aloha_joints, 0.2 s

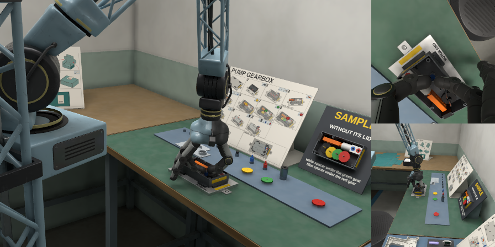R joints 39 40 22 126 -42 20 -105, 538 -172 38, 1 1 -100, -55 83 1, 4, tips 0 -15 158, 30 96 176, 0 12 160, -30 95 177. Torso joints 539. Camera -465 -759 579, 79 53 -32, 57 -82 5
[0.689, 0.703, 0.388, 2.208, -0.733, 0.349, -1.839, 0.02, 0.000, -0.015, 0.158, 0.030, 0.096, 0.176, 0.000, 0.012, 0.160, -0.030, 0.095, 0.177, 0.539]

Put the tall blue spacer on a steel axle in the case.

[0.692, 0.702, 0.392, 2.207, -0.731, 0.352, -1.842, 0.02, 0.000, -0.016, 0.158, 0.030, 0.097, 0.176, 0.000, 0.013, 0.160, -0.030, 0.095, 0.176, 0.539]
